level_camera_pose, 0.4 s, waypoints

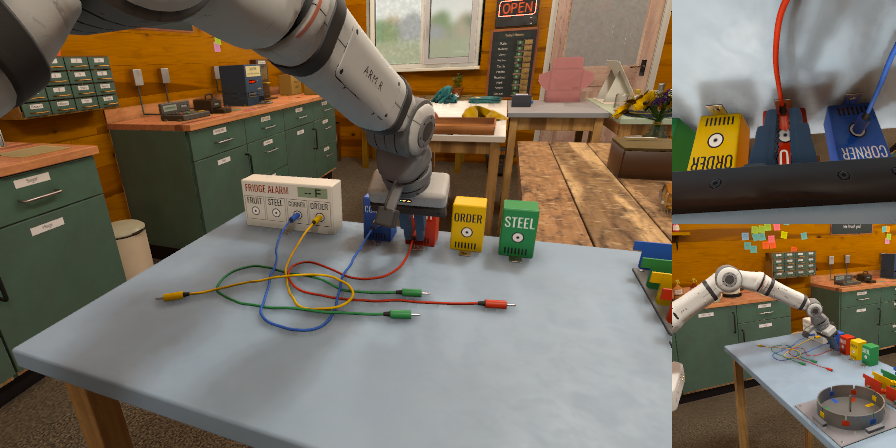R 119 266 619, 19 86 48, -93 0 37, 9. Camera 312, -2 37 93, 100 4 0
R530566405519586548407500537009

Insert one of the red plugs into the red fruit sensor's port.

R531566408519586547407500537000
